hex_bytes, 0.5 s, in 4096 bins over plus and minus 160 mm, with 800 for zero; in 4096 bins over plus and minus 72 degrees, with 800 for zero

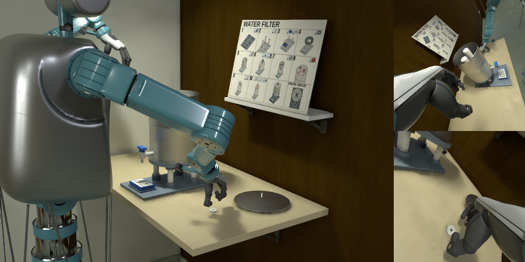R 65 594 1448, 0 100 0, 59 0 81, 25, tips 16 19 106, 16 75 108, 6 44 74. L -326 182 1885, 0 100 0, -96 0 30, 47, tips 16 -16 124, 24 -78 125, 6 -78 125. Base. Camera 618, 0 23 97, 100 -1 0

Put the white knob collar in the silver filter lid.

7FF7D3863800800800C5E80181C8008037E680180080080080080080080080080083B800800800800800800800800800800800800
